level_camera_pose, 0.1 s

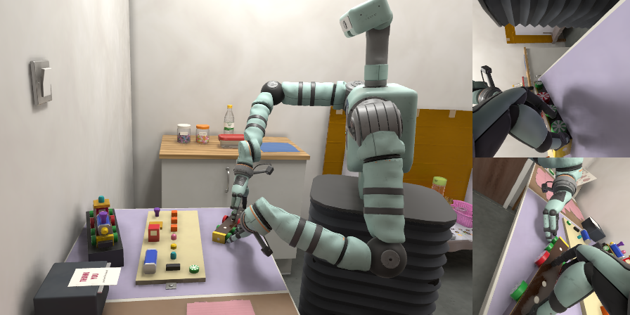R 34 478 1062, 0 100 0, -38 0 -92, 58, tips 13 -11 103, 13 82 106, 6 36 62. L 18 495 929, -64 71 30, -40 3 -92, 18, tips 14 -18 105, 13 -60 106, 5 -36 58. Base. Camera 517, 1 27 96, 100 -5 0
R508620515500600500462500408058t500500500i500500500m500500500 L505624482436571530460503408018t500500500i500500500m500500500 B500500500

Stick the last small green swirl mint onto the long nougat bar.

R509621516501600502462502408054i501493501m500501499 L507620480435570529462503408019t499500500i500499500m500500504
